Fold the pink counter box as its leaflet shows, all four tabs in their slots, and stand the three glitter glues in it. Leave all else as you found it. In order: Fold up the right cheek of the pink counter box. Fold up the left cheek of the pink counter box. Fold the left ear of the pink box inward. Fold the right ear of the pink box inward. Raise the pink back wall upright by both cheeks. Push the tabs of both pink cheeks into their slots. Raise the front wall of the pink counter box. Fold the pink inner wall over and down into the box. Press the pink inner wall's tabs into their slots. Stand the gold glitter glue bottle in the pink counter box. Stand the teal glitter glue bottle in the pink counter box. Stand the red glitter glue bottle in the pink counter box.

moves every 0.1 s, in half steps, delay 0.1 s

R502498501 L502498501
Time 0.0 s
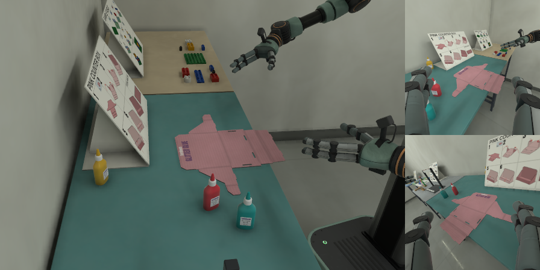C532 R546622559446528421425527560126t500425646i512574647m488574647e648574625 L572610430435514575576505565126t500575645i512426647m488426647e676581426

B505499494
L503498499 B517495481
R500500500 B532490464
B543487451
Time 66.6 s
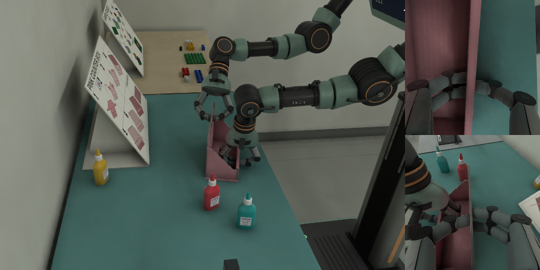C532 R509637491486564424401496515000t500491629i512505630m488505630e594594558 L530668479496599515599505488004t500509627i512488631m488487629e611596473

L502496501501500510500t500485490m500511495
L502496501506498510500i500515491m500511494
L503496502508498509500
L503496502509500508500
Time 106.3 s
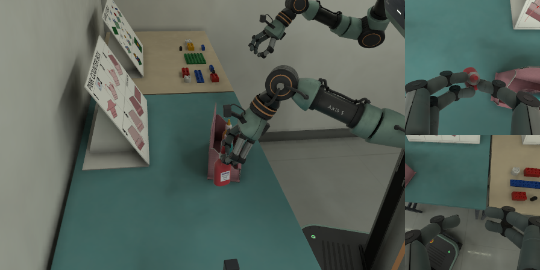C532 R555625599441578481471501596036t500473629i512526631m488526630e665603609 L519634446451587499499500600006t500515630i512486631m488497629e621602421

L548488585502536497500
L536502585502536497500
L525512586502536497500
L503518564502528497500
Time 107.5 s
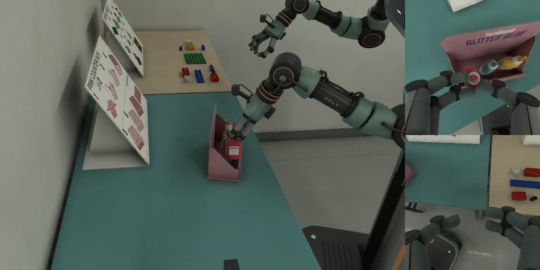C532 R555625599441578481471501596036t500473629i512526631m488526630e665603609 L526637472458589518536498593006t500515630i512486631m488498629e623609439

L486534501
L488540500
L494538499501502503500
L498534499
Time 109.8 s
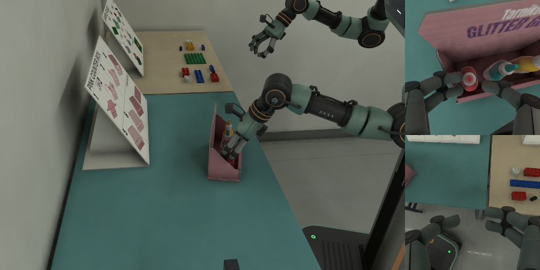C532 R554625599441578481471501596036t500473629i512526631m488526630e665603609 L522649472458589519537498593028t500523629i512478631m488478631e624609442

L512454495
L517442491t500503500i500497500m500497500
L523428481t500508503i500490504m500490504
L529424466t500509505i500490505m500490505
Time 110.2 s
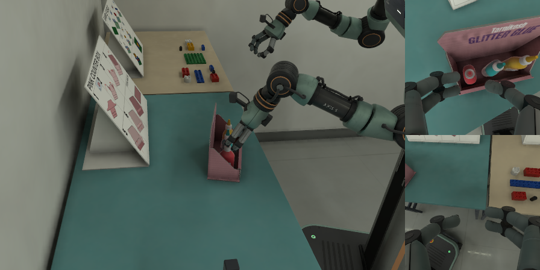C532 R554625599441578481471501596036t500473629i512526631m488526630e665603609 L525638470457588519537498593040t500529630i512472632m488472632e624608436

L539434448
L548452437
L548466437m500499500
L541476449500500500500
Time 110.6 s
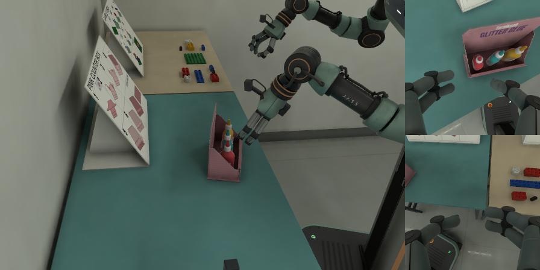C532 R554625599441578481471501596036t500473629i512526631m488526630e665603609 L534627458457588519537498593054t500536634i512465636m488465636e626595410

L527486469t500501500
hold
L503498499
hold
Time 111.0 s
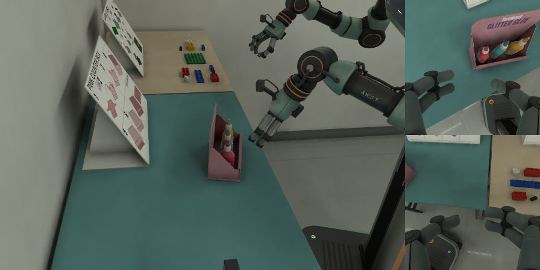C532 R554625599441578481471501596036t500473629i512526631m488526630e665603609 L537625454457588519537498593055t500537634i512465636m488465635e627586399

hold
hold
hold
hold
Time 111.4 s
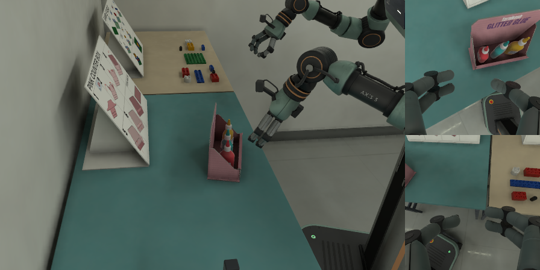C532 R554625599441578481471501596036t500473629i512526631m488526630e665603609 L537625454457589519537498593055t500537634i512465636m488465635e627586399

hold
hold
hold
hold
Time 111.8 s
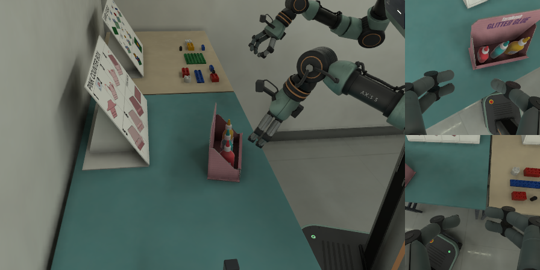C532 R554625599441578481471501596036t500473629i512526631m488526630e665603609 L537625454458589519537498593055t500537634i512465636m488465635e627586399

hold
hold
hold
hold
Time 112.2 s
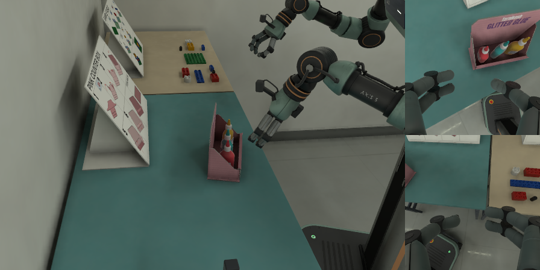C532 R554625599441578481471501596036t500473629i512526631m488526630e665603609 L537625454457589519537498593055t500537634i512465636m488465635e627586399

done
